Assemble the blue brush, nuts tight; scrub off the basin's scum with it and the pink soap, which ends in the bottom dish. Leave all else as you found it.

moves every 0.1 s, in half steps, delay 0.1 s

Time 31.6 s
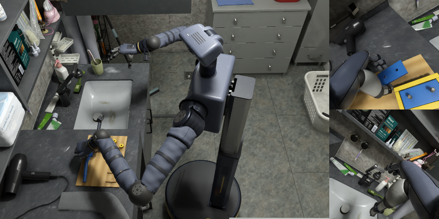C550 R429780570450587502413450504096t515488623i521606624m504606625r487607622l472604602e524775628 L397819455500598519600499503040t515480624i524426625m507424625r490460566l479461559e468774380

Lt502478494i499512498m499512497r500500497l501500497
Lt501479494i499513497m500512497r500500497l501499498
Li499514497r500500497l501499498
Lr500500497l500500498
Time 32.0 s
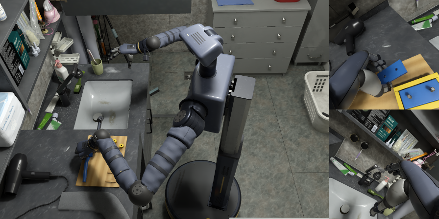C550 R429780570450587502413450504096t515488623i521606624m504606625r487607622l472604602e524775628 L397819455500598519600499503033t516475624i523427625m506427624r490460562l479460556e468774380

Lr500500497l500500498
Ll500500498
R499500497t500504501i500496501m500496500r500496500l500497502 L500500500i498512498r500499497l500499498
R498500480t500512501i500488501m500488500r500488500l500491505 L500484500
R497502459499500502500t500511501i500488501m500488500r500488500 L500464500
